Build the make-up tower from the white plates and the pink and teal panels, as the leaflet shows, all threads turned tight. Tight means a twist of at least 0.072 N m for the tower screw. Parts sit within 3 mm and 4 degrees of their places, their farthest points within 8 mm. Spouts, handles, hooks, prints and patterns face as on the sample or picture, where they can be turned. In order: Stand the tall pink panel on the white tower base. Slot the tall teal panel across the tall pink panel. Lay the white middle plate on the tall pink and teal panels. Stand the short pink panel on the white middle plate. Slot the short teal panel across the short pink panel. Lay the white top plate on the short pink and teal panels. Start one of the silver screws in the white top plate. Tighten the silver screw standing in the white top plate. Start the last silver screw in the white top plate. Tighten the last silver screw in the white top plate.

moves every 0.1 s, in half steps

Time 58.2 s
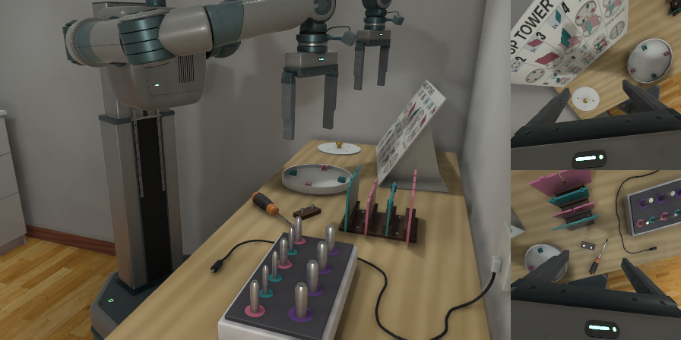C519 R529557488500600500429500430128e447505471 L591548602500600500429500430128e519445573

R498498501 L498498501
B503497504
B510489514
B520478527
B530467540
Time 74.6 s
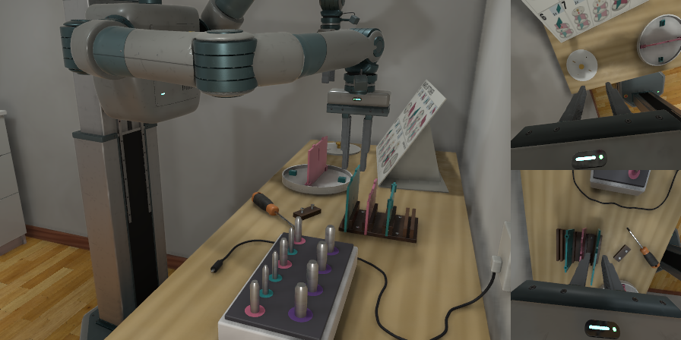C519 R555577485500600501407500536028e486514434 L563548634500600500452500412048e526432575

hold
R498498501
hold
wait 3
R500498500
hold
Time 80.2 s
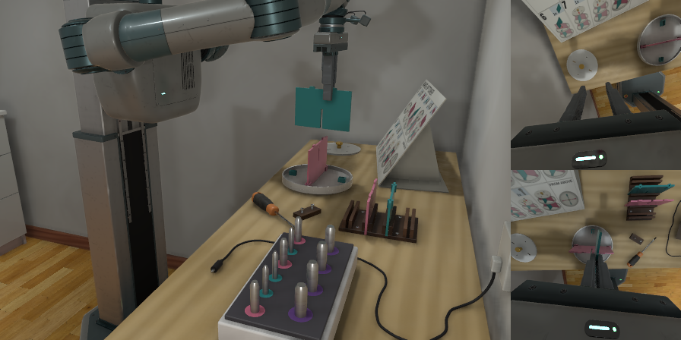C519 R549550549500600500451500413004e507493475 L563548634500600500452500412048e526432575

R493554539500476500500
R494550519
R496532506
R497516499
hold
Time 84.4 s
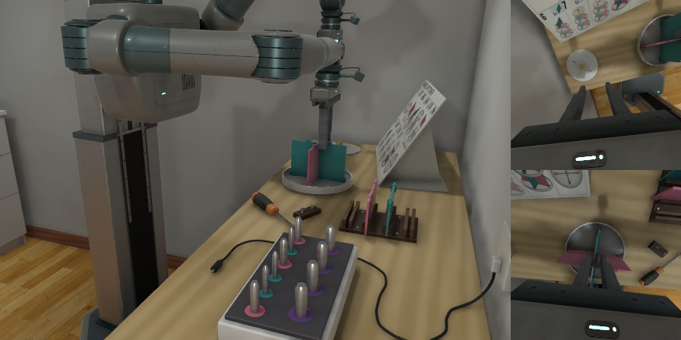C519 R549582553500600500458500409022e509513478 L563548634500600500452500412048e526432575

R475412467500504500500
R458430439500508500500
R443462412500512500500
R433490395500514500500
R428508388501514502500
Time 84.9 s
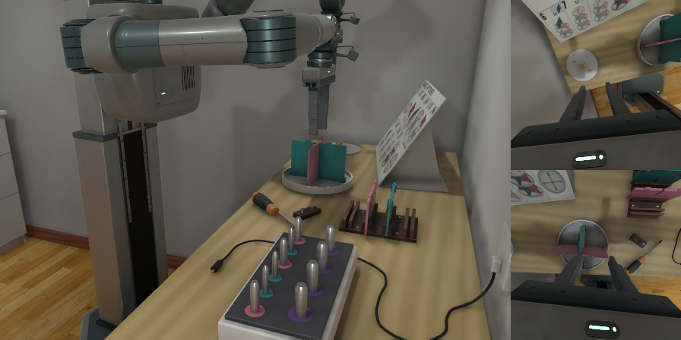C519 R541570539501600500453500412062e504505463 L563548634500600500452500412048e526432575

R425516387501514502500
R425516387501514502500
R425516387499514503500
R425516387499514503500
R425516387499516503500
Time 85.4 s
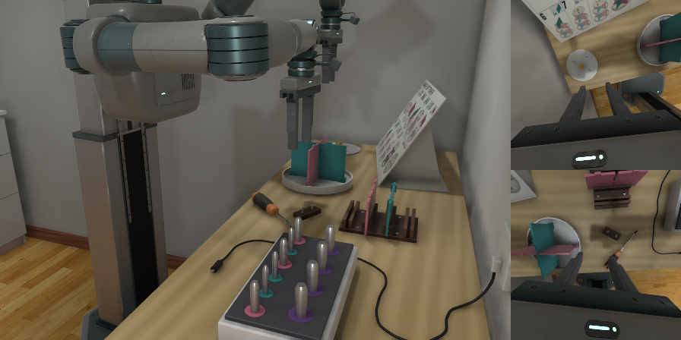C519 R526573515500600500444501417062e489508438 L563548634500600500452500412048e526432575

R425516387500516500500
R425516387500516500500
R425516387498514501500
R427516386499514503500
R430516388499514503500
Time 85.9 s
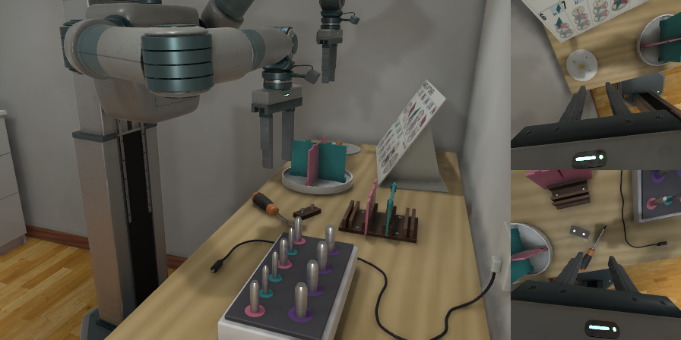C519 R512577492501600500435501424062e467511417 L563548634500600500452500412048e526432575

R432516387501514502500e374508428
R432516387500514500500e372502437
R433516384498514501500
R435516384498516501500
R437514383498516501500
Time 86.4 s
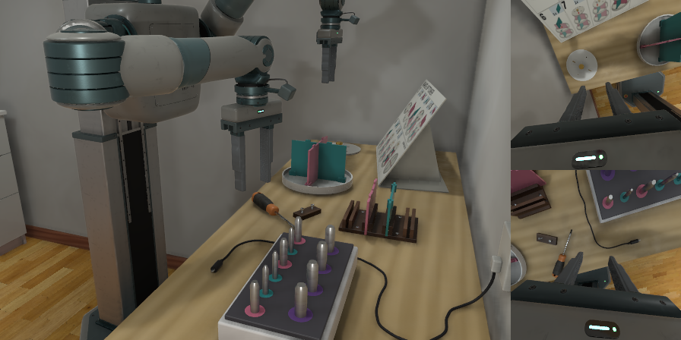C519 R496581465500600500427501432062e438513402 L563548634500600500452500412048e526432575

R437514383500516500500
R438514382498514501500
R440516381498514501500
R443516383498514501500
R445514382500514500500e388496497
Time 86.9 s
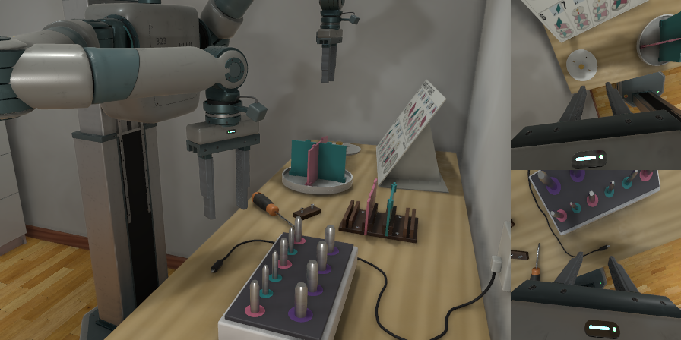C519 R484585439500600500420500440062e409515397 L563548634500600500452500412048e526432575

R447514381500516500500e398492502
R446514379498516501500
R448514379498514501500
R448514379498514501500
R450514380498514501500
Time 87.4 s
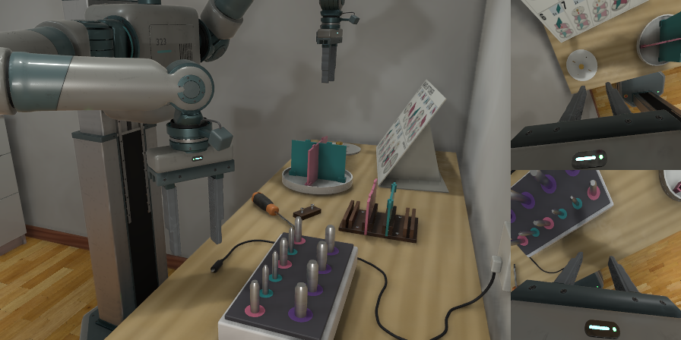C519 R473588412500600501414501450062e389514398 L563548634500600500452500412048e526432575

R452514379497516499500
R454516378497514499500
R453514376497514499500
R455514376498514501500
R455514376498516501500
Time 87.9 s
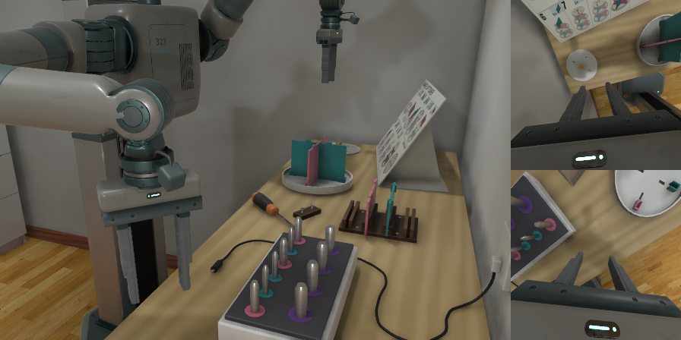C519 R463592385500600501409501460062e379514400 L563548634500600500452500412048e526432575

R458514377498516501500e504498499
R458514377498516501500e508500499
R458512377498514501500e521498494
R458512377497514499500
R460512376497514499500
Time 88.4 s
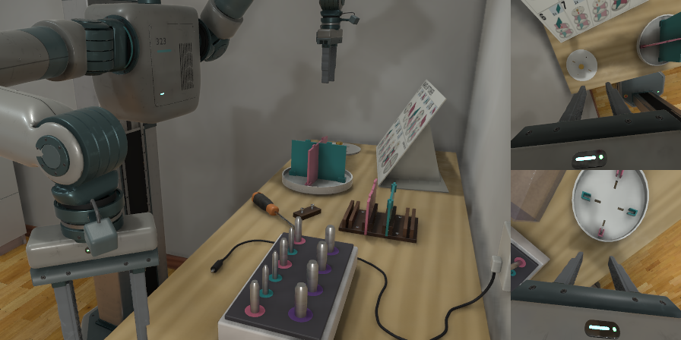C519 R454595357500600501405501470062e381514400 L563548634500600500452500412048e526432575

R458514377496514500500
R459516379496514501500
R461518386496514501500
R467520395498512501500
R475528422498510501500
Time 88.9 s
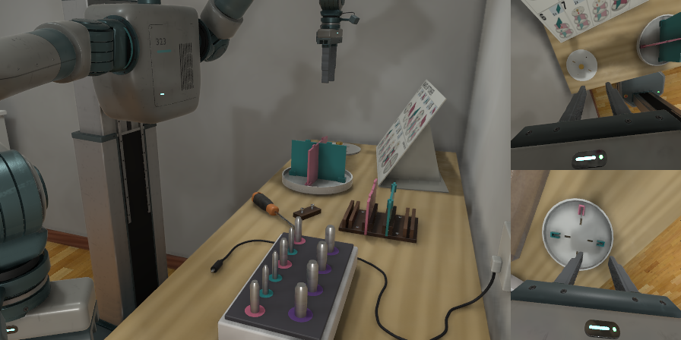C519 R445600331500600501402501480062e394518398 L563548634500600500452500412048e526432575

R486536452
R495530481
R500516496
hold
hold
